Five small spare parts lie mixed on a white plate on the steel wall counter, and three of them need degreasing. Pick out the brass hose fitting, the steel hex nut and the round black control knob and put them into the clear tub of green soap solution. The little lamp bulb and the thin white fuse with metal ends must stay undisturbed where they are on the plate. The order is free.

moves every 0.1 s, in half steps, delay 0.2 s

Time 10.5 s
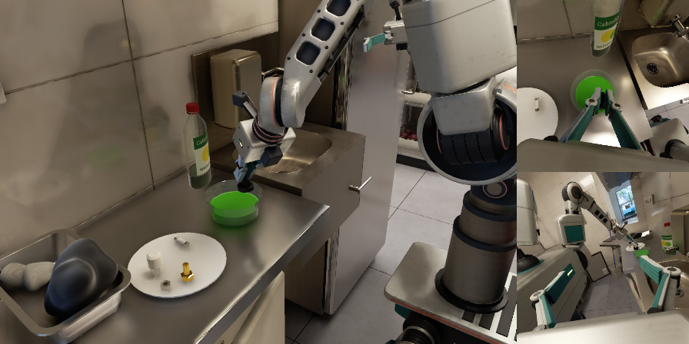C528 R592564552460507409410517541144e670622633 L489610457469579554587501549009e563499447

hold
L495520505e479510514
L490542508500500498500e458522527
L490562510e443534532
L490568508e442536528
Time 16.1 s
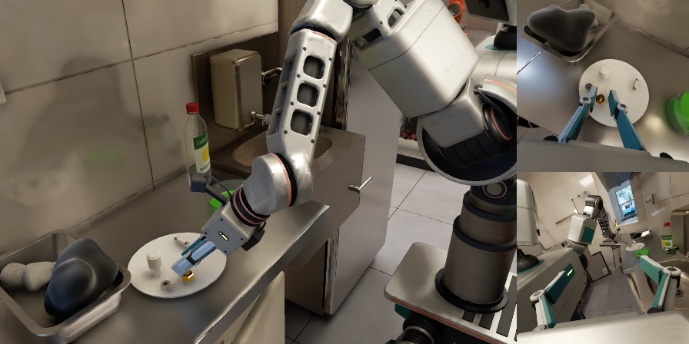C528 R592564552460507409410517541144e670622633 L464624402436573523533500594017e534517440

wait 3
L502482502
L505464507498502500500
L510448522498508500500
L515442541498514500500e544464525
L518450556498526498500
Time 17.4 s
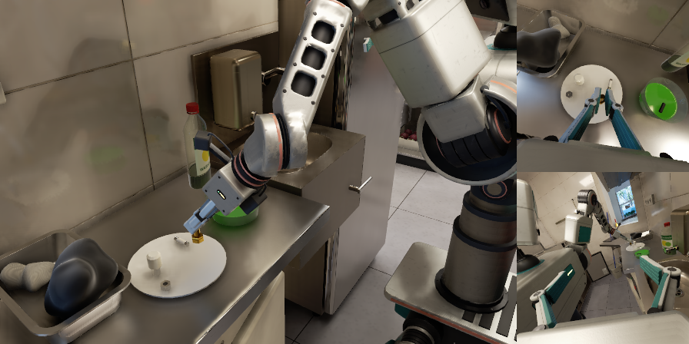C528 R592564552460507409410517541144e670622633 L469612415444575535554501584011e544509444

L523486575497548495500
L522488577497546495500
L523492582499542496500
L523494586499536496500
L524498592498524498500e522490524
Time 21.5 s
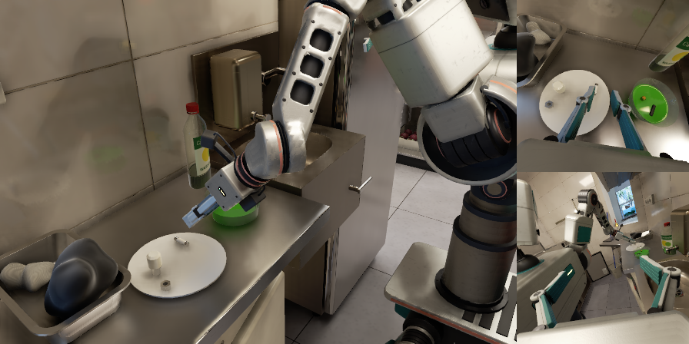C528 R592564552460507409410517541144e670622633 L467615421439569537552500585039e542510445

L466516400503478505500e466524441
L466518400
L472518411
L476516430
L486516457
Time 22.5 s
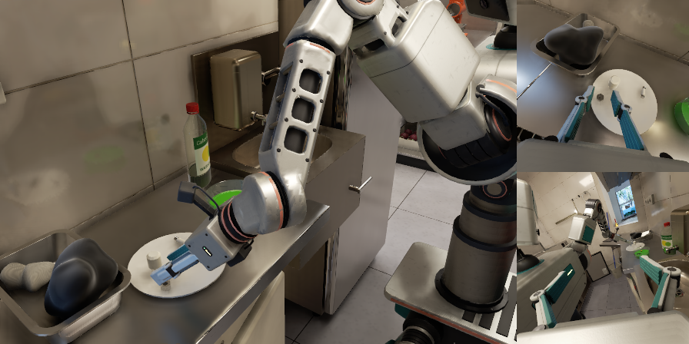C528 R592564552460507409410517541144e670622633 L458622395431567529538500592039e532519428

hold
hold
L493514503500502500500
L489526506500504502500
L487534506
L487530504
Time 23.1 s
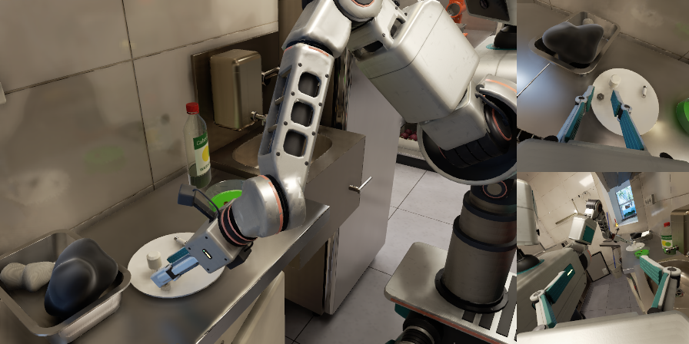C528 R592564552460507409410517541144e670622633 L457624395432567529539500592039e531520428

L493522503e492512488
L498514502
L498508502
hold
hold
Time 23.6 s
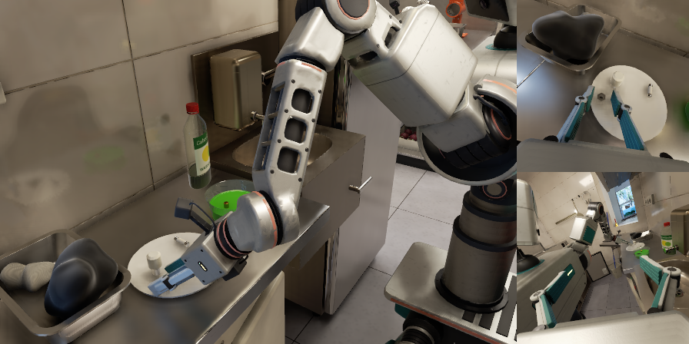C528 R592564552460507409410517541144e670622633 L456629396431566530540500592039e528523426

L500500500500500500461
hold
hold
hold
hold
hold
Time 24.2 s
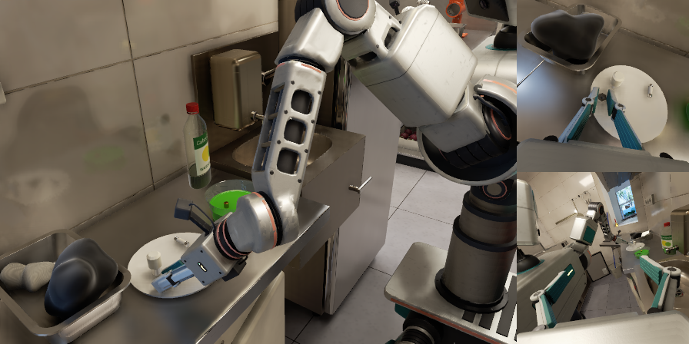C528 R592564552460507409410517541144e670622633 L455630396431566530540500592018e528524426

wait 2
L502484500
L502464500
L507438507
L511424518498504498500
L519434538496518497500
L526456560495532495500e536464515
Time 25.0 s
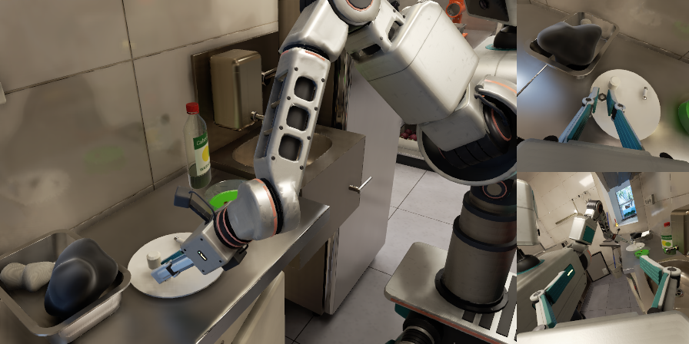C528 R592564552460507409410517541144e670622633 L456621397431566530540500592018e532519430

L529476575495540495500
L530488581495544493500
L531490583493546493500
L531492585493546493500
L531492583493546493500
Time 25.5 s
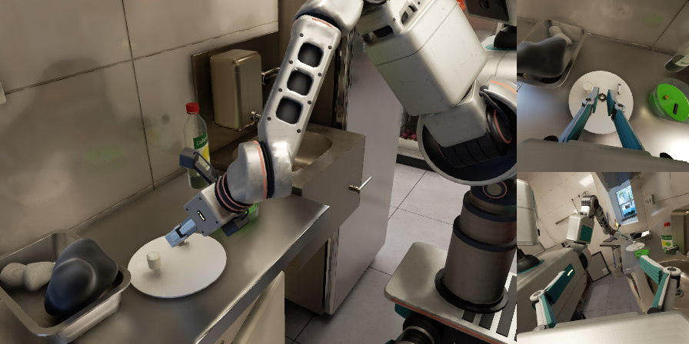C528 R592564552460507409410517541144e670622633 L462615410443570542561502579018e538513433

L531494583493546493500
L531494583493546493500
L533494584495544493500
L533494584495544493500
L533496584495542493500
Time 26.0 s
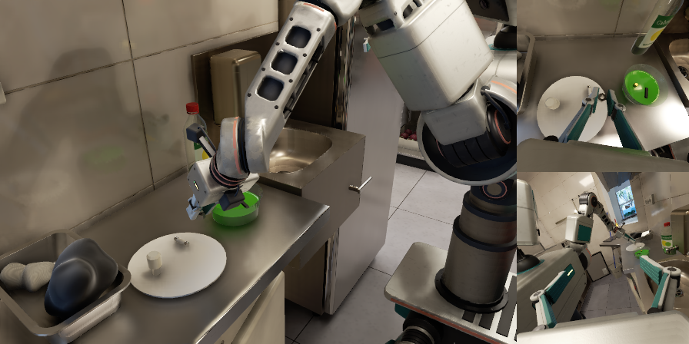C528 R592564552460507409410517541144e670622633 L469613429463575554584502554018e541511437

L535498594495534495500
L538502603497522495500
L538506603
L535508594e533486553
L527508574e530486534
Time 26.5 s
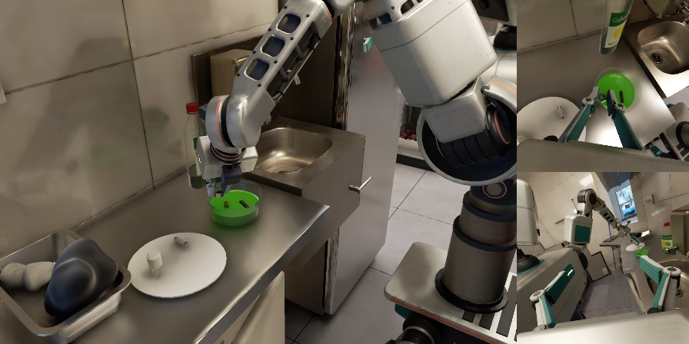C528 R592564552460507409410517541144e670622633 L476613449480579558595500531018e544509445

L520506555e526486513
L512502533e516490501
hold
hold
hold
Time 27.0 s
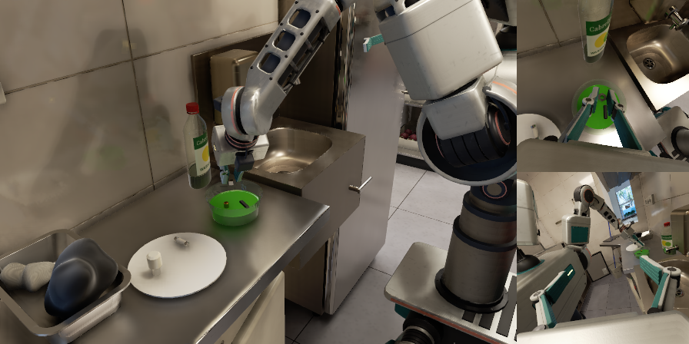C528 R592564552460507409410517541144e670623633 L481614462481579559595500531018e550507453

hold
L497522506
L496544509
L494564511
L494570509500498502500
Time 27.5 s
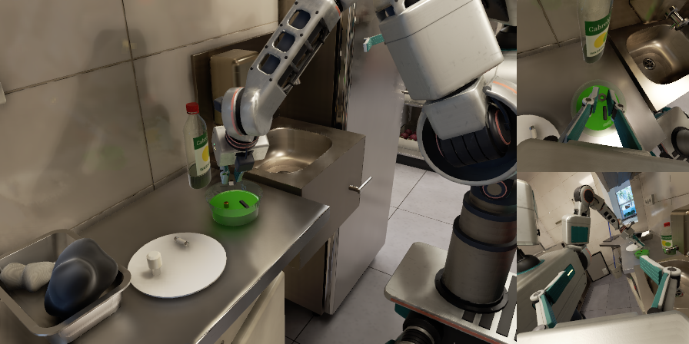C528 R592564552460507409410517541144e670622633 L481616463481579559595500531018e550507452

L497562506
L500548502
L500532500
L502520500500500500510
L500508500500500500509
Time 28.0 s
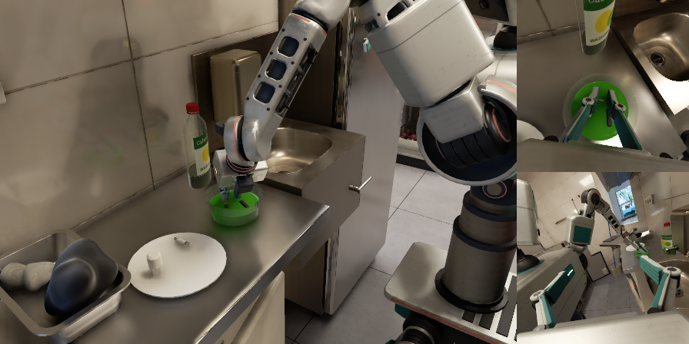C528 R592564552460507409410517541144e670622633 L480629465480578559595500531018e541512452

hold
L500500498
hold
hold
L500500500
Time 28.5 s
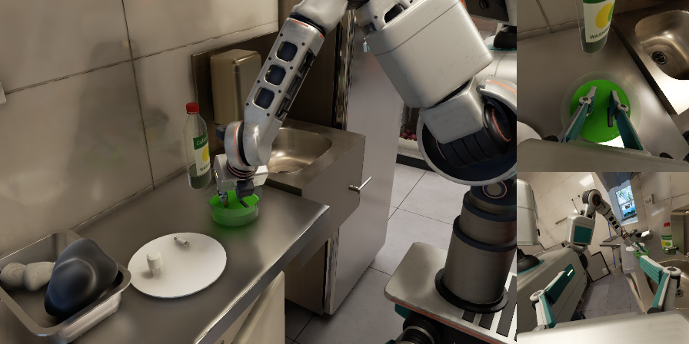C528 R592564552460507409410517541144e670622633 L480630464480578559595500531028e540513452

hold
hold
L500482500
L500462500
L500436500
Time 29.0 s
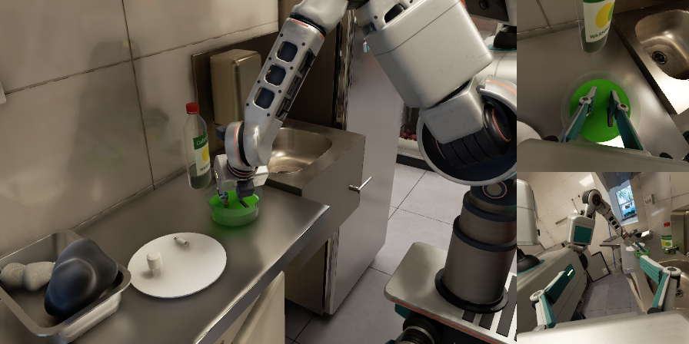C528 R592564552460507409410517541144e670623633 L480630464480578559595500531028e540513452

L500420500
L500410498
L503406494500500498514e556460492
L504406489e556462482
L507408483500502500528e556462470
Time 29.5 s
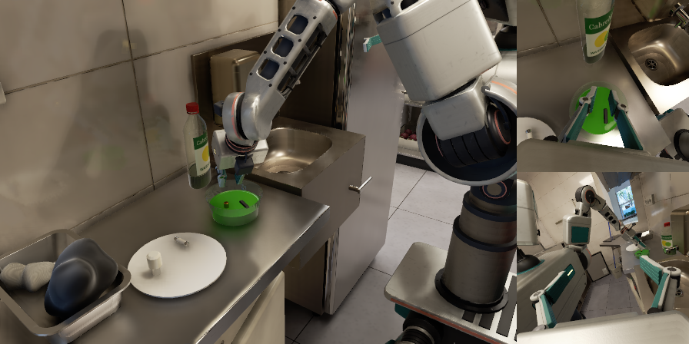C528 R592564552460507409410517541144e670623633 L481615464480578559595501532028e548508453

L508416481e550470473
L505426483500500500529e543476477
L505442487e535482476
L504456491
L503474494
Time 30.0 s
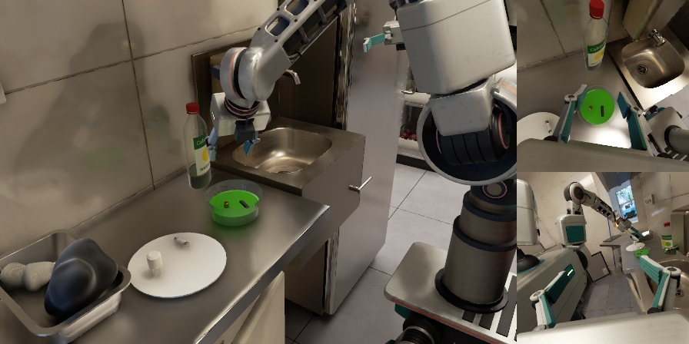C528 R592564552460507409410517541144e670623633 L482595460480579558595500532070e562499448

hold
hold
hold
hold
hold
hold
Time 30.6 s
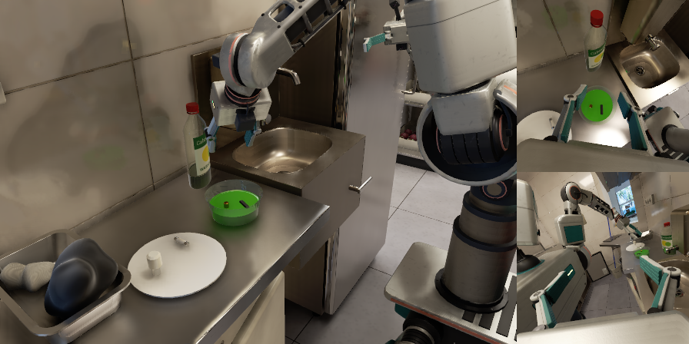C528 R592564552460507409410517541144e670623633 L482592460480579559595500532070e564498446

hold
hold
hold
hold
hold
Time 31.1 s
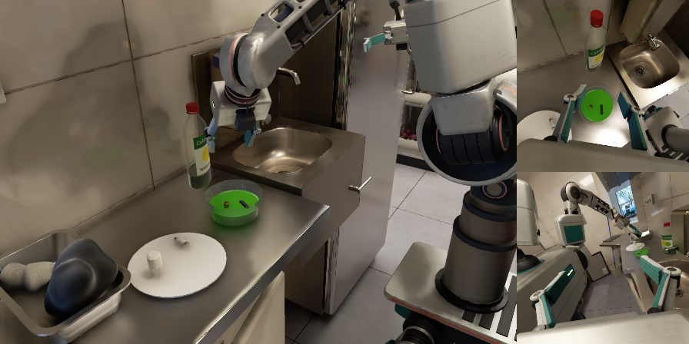C528 R592564552460507409410517541144e670623633 L482592460480579559595500532070e564498446

hold
hold
hold
hold
hold
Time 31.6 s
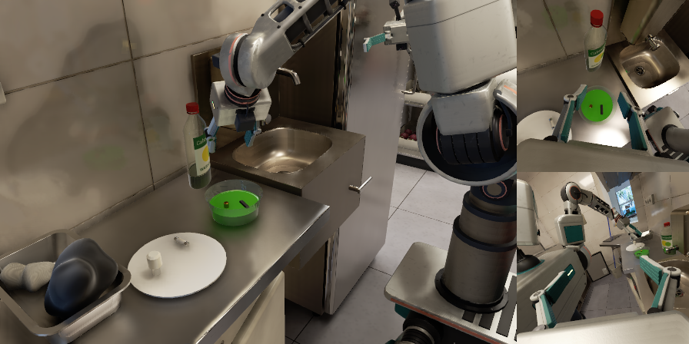C528 R592564552460507409410517541144e670623633 L482592460480579559595500532070e564498446

hold
hold
hold
hold
hold
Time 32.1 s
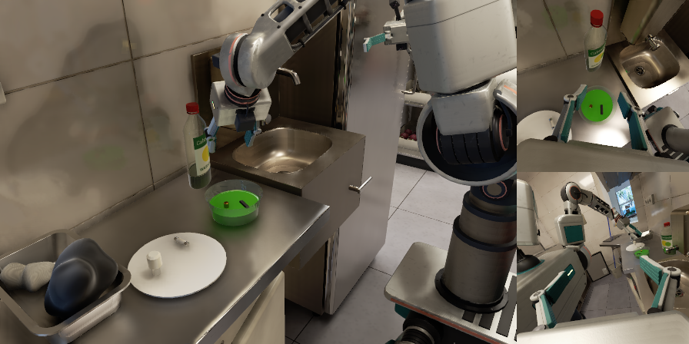C528 R592564552460507409410517541144e670623633 L482592460480579559595500532070e564498446

done
